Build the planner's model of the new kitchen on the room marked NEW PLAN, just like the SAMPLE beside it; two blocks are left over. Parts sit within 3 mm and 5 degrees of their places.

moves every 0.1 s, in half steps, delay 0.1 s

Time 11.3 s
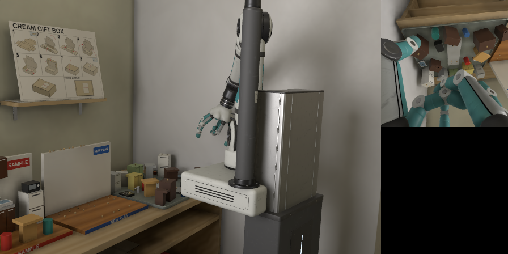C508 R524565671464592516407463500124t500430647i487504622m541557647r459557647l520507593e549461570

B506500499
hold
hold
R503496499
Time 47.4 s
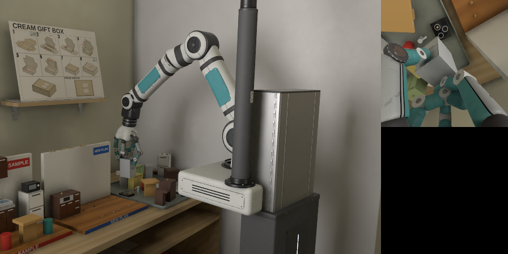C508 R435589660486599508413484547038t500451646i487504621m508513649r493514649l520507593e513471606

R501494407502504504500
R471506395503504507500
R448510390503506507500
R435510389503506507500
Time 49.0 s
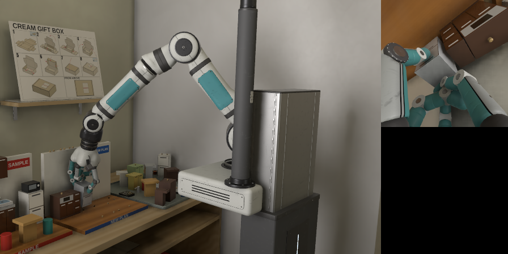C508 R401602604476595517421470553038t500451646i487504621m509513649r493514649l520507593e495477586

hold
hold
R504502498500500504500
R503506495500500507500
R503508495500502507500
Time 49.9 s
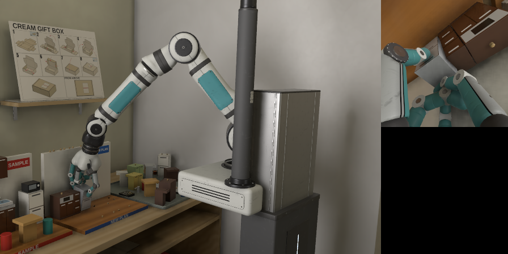C508 R401605603472594517422467554038t500451646i487504621m509513649r493514649l520507593e494477586

R503506499
hold
hold
Rt500492500m503504500r496506500
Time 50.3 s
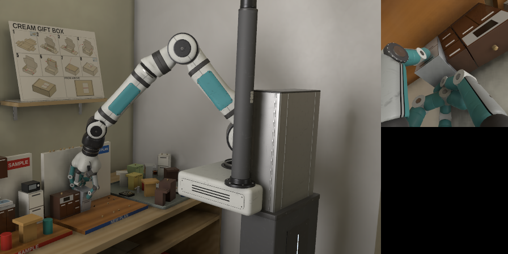C508 R401606603472594517422467554038t500451646i487504621m509513649r493514649l520507593e494478586

Rt500487500m504506500
Rt500482499r496506500
Rt500491500m504506501r496505501
Rt500503500m501501501r499501501
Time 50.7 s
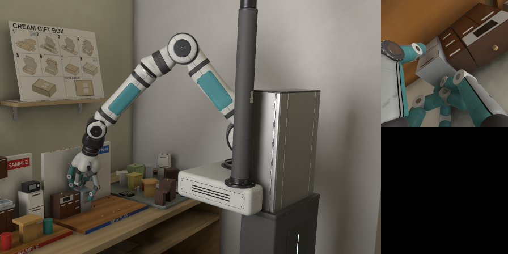C508 R401606603472594517422467554053t500439646i487504621m511518649r490519649l520507593e494478586

Rt500509501m499498501
Rt500508500m498497500r501498500
Rm498496499
Rm497495499
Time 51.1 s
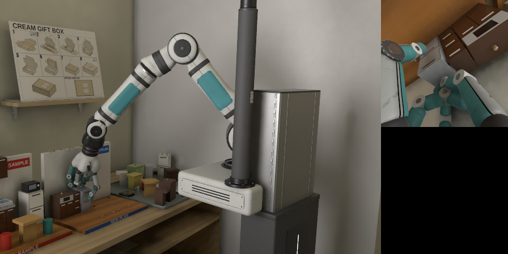C508 R401606603472594517422467554052t500444646i487504621m512519651r488520650l520507593e494478586

Rm497494498
Rm497494498
Rm498495498
Rm500498498
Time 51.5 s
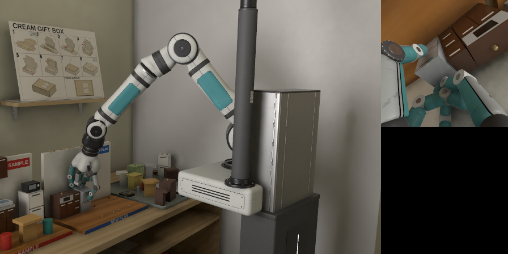C508 R401606603472594517422467554047t500444646i487504621m510514649r489519649l520507593e494478586

Rm502502500
Rm504506501
Rm503505502
Rm501504502
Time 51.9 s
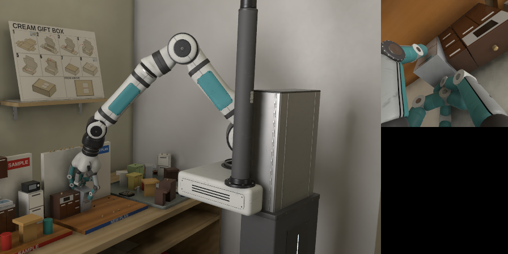C508 R401606603472594517422467554049t500444646i487504621m511516649r489519649l520507593e494478586

Rm500501501
Rm499499500
R503492499
R503478499
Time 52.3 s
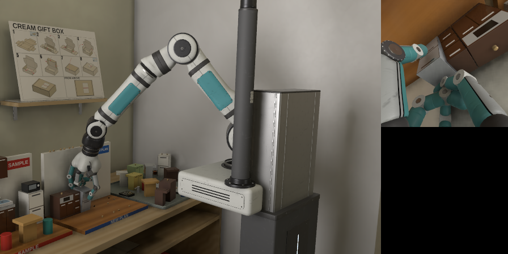C508 R401606603472594517422467554050t500444646i487504621m512518650r489519649l520507593e494478586

R508464505
R519460512
R533464523498500499500
R550474533498500496500t500499501m502502499r498500499
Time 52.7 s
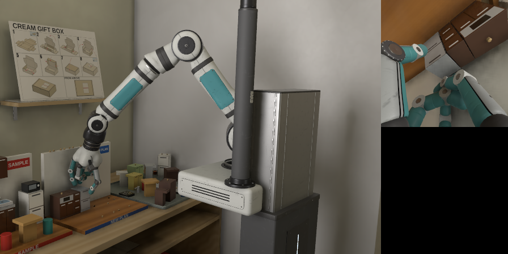C508 R402600604471594517422467554050t500444646i487504621m511517650r489519649l520507593e498475586

R565482543496502495500m504504500r497501499
R581490552496502495500m505505500r497502499
R592494560495502492500m503503499r498501498
R604498564495502490500m501501498
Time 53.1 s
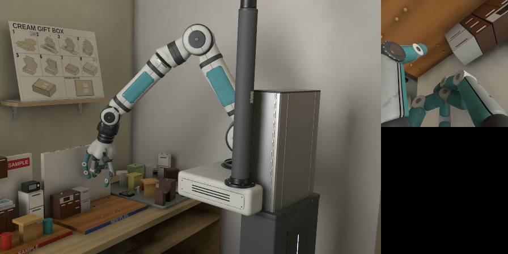C508 R416596613474595515422470555054t500443646i487504621m514520650r487519648l520507593e508469589

R609500568493502489500m500499498
R610502569493504489500m499499498
R610502569493504489500
R612504567494502487500
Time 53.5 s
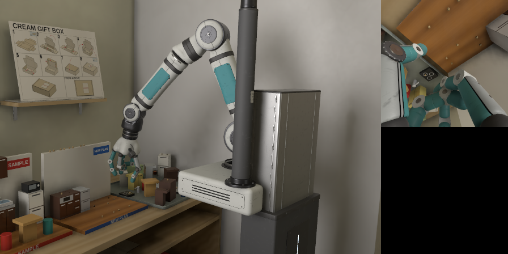C508 R439597627481598510421479558055t500443647i487504621m515520648r486520647l520507593e519465593

R612504567494502487500
R613504565494504487500
R611506564495504490500
R609508560495504490500
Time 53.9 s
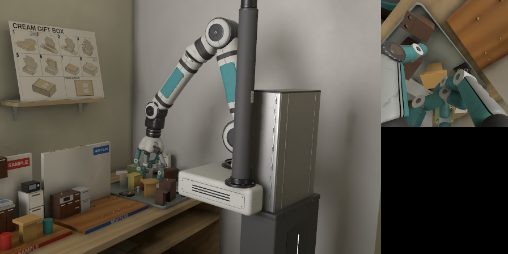C508 R463598641490599505421489560054t500443647i487504621m514520647r486520647l520507593e527463595

R603510554495502490500
R589512546496502491500
R574518536498502492500
R559524527
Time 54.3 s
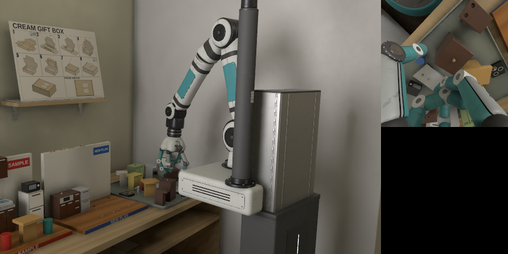C508 R485600652496600501422496562054t500443647i487504621m514520647r486520647l520507593e532463599

R544530520500500496500
R530534512
R518534504499500497500
R511530502
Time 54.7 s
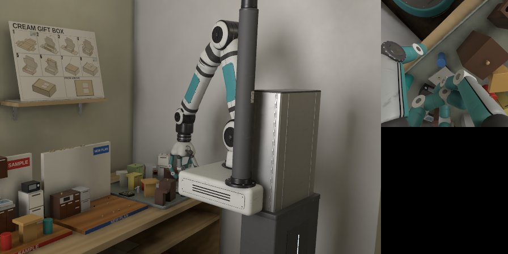C508 R495608657499600500422499562054t500443647i487504621m514520647r486520647l520507593e530465606

R504522500
hold
hold
hold
